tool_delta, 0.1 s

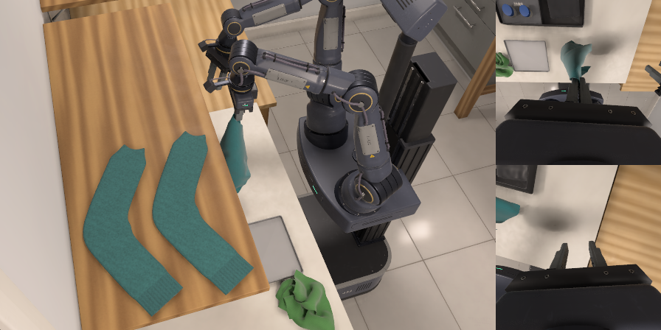R -73 1254 1214, -26 93 -24, -61 4 80, 40. L 7 1111 948, -4 100 1, -24 -2 97, 2. Base. Camera 1466, 3 82 57, 100 -3 0

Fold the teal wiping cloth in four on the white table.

R498499506504504484500 L500499497501497485498
